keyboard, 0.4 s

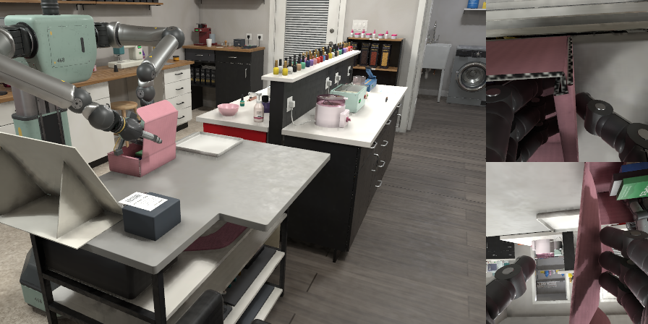R -328 444 1373, 45 53 72, -85 0 53, 56, tips 0 -37 145, 23 36 147, 0 36 146, -23 36 147. L -360 557 1594, 13 99 -8, 56 0 83, 4, tips 0 14 144, 23 -11 147, 0 -7 145, -23 -4 144. Base. Camera 588, 0 36 93, 100 -1 0

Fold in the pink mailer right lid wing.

R> d3 f3 w1 i2 q2 j3 x10 thumb 0 6 0 index 0 -4 0 middle 0 -5 0 L> x4
